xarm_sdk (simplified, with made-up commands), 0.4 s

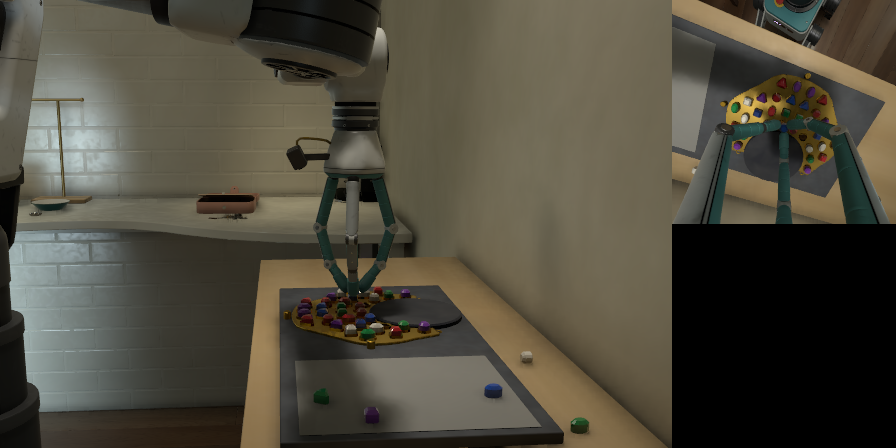R 436 162 59, 0 0 -100, 2 100 0, 10, tips 0 -12 199, 10 6 200, -10 6 199. Base. Camera 469 -741 301, -6 98 -17, 100 6 0
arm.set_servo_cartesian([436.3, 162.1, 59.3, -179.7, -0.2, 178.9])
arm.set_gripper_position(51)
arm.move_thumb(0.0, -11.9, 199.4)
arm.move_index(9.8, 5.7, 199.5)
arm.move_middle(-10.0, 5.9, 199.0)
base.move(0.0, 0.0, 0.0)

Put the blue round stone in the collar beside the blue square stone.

arm.set_servo_cartesian([449.0, 212.0, 44.5, -179.7, -0.1, 186.5])
arm.set_gripper_position(0)
arm.move_thumb(0.0, -9.7, 199.2)
arm.move_index(6.1, 3.0, 197.8)
arm.move_middle(-6.3, 3.0, 198.1)
